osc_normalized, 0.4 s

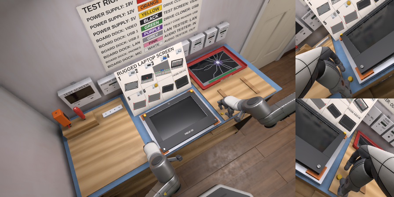R 570 -207 839, 0 0 -100, 100 0 0, 12, tips 16 31 123, 18 72 124, 7 47 80, -11 44 71. L 557 244 832, 0 0 -100, -100 -1 0, 13, tips 16 -30 122, 18 -72 123, 7 -47 80, -11 -44 71. Base. Camera 339 297 1726, 51 -17 -85, -46 -88 -10

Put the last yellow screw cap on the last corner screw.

[0.005, 0.004, -0.122, 0.000, 0.000, 0.000, 0.75, 0.000, 0.000, 0.000, 0.000, 0.000, 0.000, 0.000, 0.000, 0.000, 0.000, 0.000, 0.000, 0.005, -0.003, -0.125, 0.000, 0.000, 0.000, 0.75, 0.000, 0.000, 0.000, 0.000, 0.000, 0.000, 0.000, 0.000, 0.000, 0.000, 0.000, 0.000, 0.000, 0.000, 0.000]
